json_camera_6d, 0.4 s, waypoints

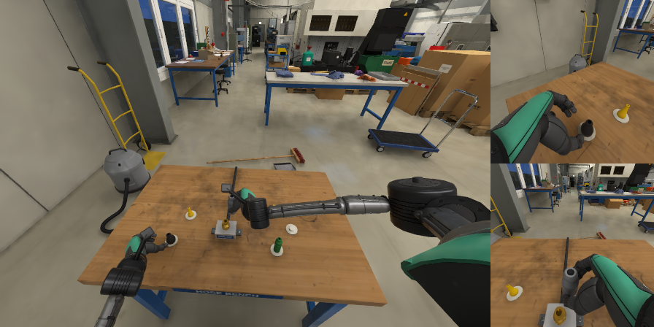R -48 158 637, -55 52 66, 35 -57 74, 26, tips 15 26 124, 24 66 125, 6 67 125, -10 42 56, -22 41 51. L -307 275 597, 27 27 92, 90 28 -34, 43, tips 15 -18 124, 24 -76 125, 7 -76 125, -10 -40 66, -22 -39 60. Camera 1415, 1 -79 -61
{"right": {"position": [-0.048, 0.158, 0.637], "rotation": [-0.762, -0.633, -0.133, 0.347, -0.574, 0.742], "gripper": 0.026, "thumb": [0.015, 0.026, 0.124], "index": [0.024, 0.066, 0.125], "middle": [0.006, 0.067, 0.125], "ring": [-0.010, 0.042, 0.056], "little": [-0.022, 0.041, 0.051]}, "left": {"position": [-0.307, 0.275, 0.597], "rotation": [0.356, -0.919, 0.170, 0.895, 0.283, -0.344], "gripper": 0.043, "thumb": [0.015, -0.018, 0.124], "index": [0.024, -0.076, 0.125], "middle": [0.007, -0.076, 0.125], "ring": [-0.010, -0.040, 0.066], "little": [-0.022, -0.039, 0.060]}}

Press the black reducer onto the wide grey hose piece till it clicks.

{"right": {"position": [-0.051, 0.157, 0.637], "rotation": [-0.764, -0.631, -0.137, 0.340, -0.574, 0.745], "gripper": 0.011, "thumb": [0.016, 0.043, 0.120], "index": [0.023, 0.057, 0.123], "middle": [0.005, 0.059, 0.123], "ring": [-0.010, 0.042, 0.056], "little": [-0.021, 0.041, 0.051]}, "left": {"position": [-0.307, 0.275, 0.597], "rotation": [0.356, -0.919, 0.170, 0.895, 0.283, -0.345], "gripper": 0.043, "thumb": [0.015, -0.018, 0.124], "index": [0.024, -0.075, 0.125], "middle": [0.006, -0.075, 0.125], "ring": [-0.010, -0.041, 0.066], "little": [-0.021, -0.039, 0.060]}}
